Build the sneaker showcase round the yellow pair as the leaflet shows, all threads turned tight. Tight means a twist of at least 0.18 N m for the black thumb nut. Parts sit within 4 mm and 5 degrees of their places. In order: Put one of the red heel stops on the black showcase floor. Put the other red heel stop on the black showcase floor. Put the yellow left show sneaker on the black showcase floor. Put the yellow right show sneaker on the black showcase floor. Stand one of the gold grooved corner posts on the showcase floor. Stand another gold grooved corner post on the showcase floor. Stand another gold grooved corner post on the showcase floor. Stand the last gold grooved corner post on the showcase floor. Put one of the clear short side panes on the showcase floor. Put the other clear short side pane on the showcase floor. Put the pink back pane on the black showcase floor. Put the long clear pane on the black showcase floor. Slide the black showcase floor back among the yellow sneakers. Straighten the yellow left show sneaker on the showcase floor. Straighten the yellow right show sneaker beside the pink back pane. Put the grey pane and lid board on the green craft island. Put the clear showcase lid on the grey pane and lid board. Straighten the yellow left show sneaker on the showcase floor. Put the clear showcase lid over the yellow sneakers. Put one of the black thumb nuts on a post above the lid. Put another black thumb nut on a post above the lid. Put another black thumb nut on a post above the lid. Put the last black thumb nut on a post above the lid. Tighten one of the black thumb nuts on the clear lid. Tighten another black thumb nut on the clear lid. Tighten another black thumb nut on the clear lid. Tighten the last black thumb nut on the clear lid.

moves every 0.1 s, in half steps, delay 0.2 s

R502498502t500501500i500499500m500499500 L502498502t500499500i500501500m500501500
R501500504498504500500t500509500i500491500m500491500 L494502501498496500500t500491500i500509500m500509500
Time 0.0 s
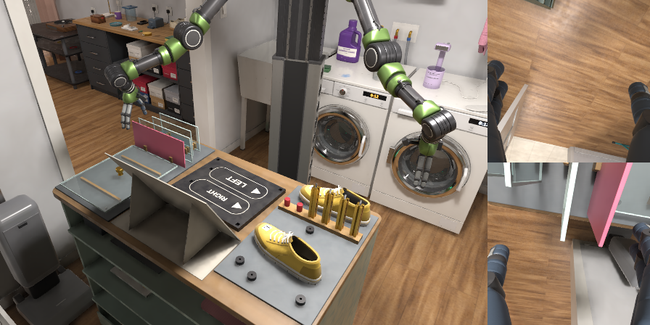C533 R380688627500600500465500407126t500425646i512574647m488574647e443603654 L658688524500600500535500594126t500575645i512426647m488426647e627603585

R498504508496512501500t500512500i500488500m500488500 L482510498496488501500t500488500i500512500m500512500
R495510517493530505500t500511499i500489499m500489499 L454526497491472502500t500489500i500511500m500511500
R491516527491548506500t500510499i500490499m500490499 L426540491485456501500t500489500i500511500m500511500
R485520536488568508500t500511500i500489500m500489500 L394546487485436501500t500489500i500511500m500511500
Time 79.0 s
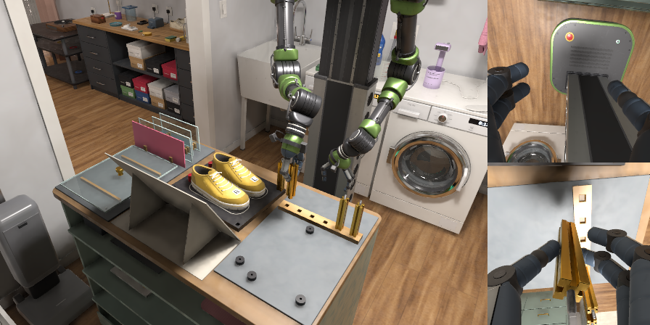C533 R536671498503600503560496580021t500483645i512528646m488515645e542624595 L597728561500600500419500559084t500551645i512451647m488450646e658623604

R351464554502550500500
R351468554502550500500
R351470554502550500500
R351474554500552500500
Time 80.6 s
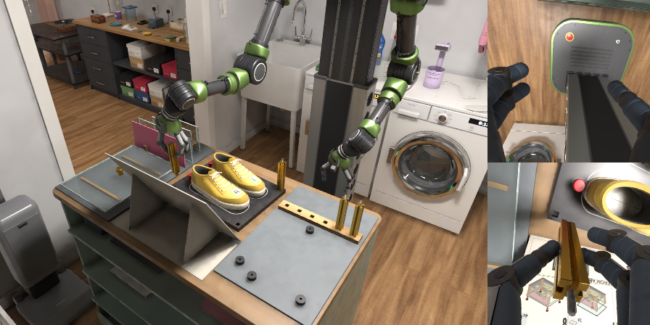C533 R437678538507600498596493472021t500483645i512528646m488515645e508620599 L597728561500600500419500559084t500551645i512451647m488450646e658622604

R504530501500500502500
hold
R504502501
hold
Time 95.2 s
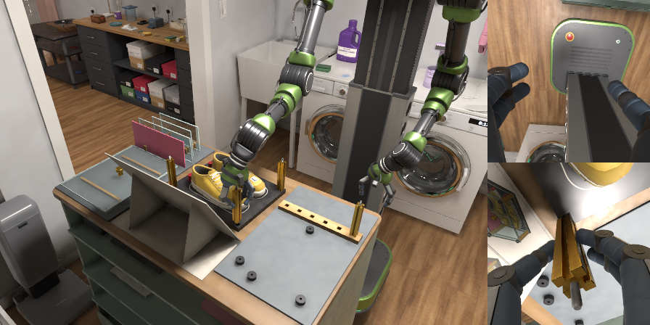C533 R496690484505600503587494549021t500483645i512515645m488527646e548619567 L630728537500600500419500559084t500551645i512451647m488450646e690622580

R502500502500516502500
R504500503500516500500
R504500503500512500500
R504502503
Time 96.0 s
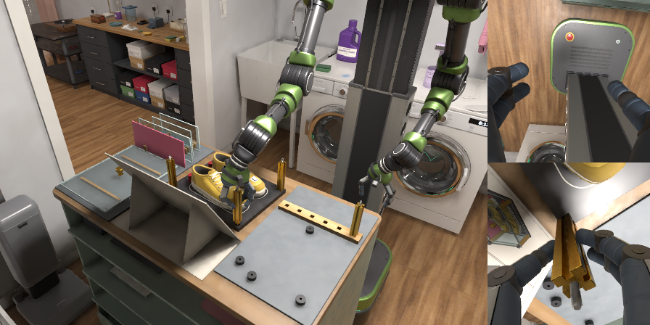C533 R497691484505600502591495541021t500483645i512515645m488527646e549618566 L630728537500600500419500559084t500551645i512451647m488450646e690622580

R502516502
R502514502
R500510500
hold
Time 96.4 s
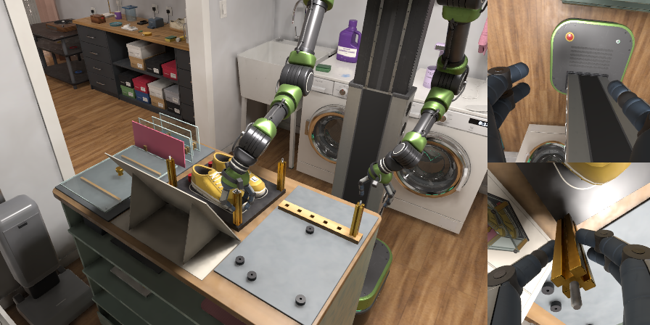C533 R497695484505600502591495541021t500483645i512515645m488527646e548618565 L630728537500600500419500559084t500551645i512451647m488450646e690622580

hold
R502500502
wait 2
Rt500499500i500495498
R502498502t500499500i500499500
R502496502t500499500i500501500m500502500
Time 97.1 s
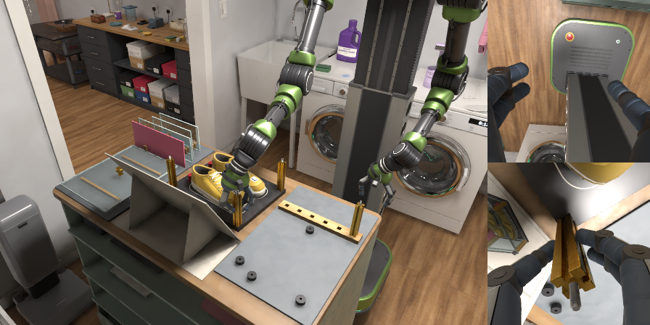C533 R496696484505600502591495541021t500483645i512515645m488527646e548617565 L630728537500600500419500559084t500551645i512451647m488450646e690622580

Rt500498500i500503500m500503500
R500496502t500497500i500504500m500505500
R500494502t500491500i500509500m500506500
R500484502i500508501m500503500
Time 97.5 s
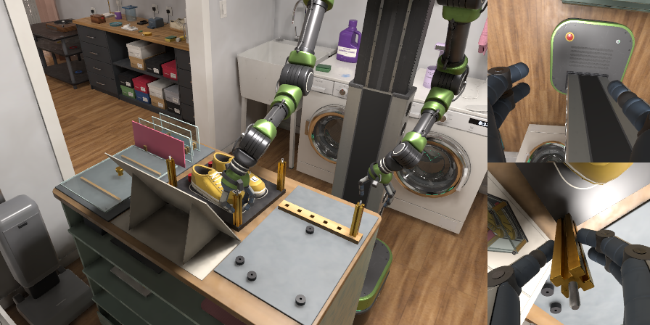C533 R497695484505600502591495541025t500481646i512517646m488528646e548618565 L630728537500600500419500559084t500551645i512451647m488450646e690622580

R502468502i500507501m500499500
R502438502m500496500
R500414502m500495500
R493398503
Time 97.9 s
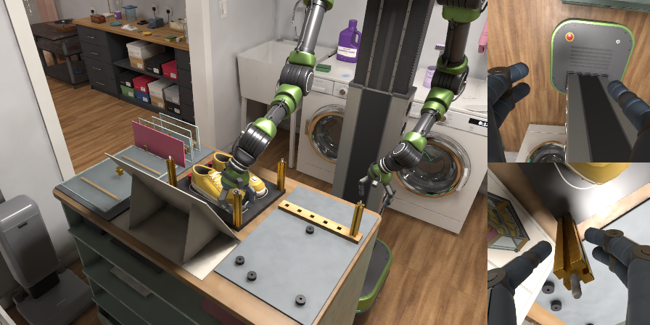C533 R496693484505600502591495541040t500472646i512525646m488532646e548618566 L629728537500600500419500559084t500551645i512451647m488450646e690622580

R493396503
R525420495
R570450487500496500500
R616478482500494500500
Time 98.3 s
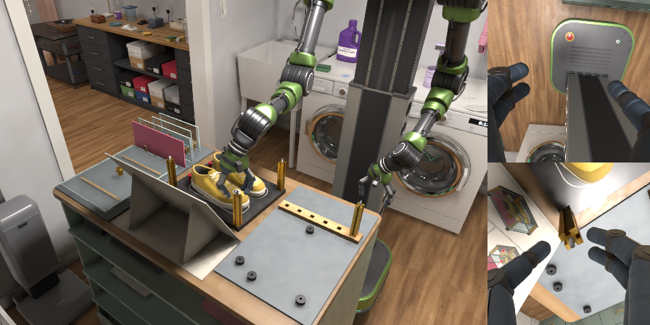C533 R496677484505600502591495541039t500472646i512527646m488528646e549619567 L630728537500600500419500559084t500551645i512451647m488450646e690622580

R640488481500494500500
R655492482500494500500
R659494481500492500500
R657496480500492500500
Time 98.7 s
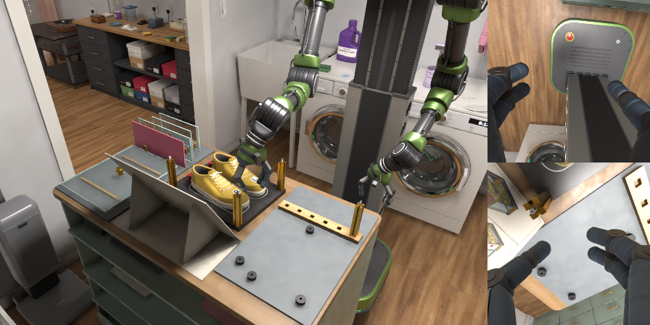C533 R512670481505600502590495544039t500472646i512527646m488528646e556622569 L629728537500600500419500559084t500551645i512451647m488450646e690622580

R656496482500492500500
R656496482500494500500
R656494482500494500500
R656494482500494500500
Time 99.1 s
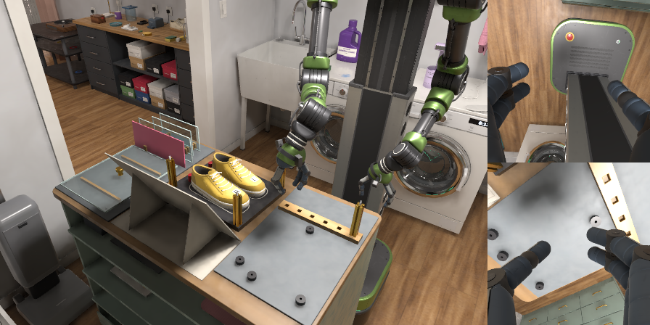C533 R540669477504600502588496548039t500472646i512527646m488528646e566623570 L630728537500600500419500559084t500551645i512451647m488450646e690622580

R656494482500492500500
R652496483500492500500
R642496483
R616510489498496498500
